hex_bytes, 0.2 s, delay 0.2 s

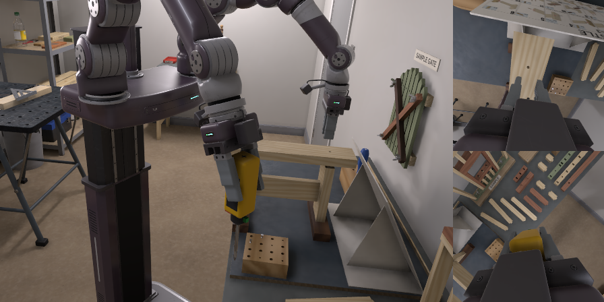R 51 325 578, 29 92 -27, -69 1 -72, 46. L 328 402 1079, 0 100 0, -11 0 -99, 30. Base. Camera 1572, 2 41 91, 100 -6 0

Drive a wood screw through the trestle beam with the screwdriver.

80881380D7FA7FE7FE9D37FE815800800800800AD7801806801
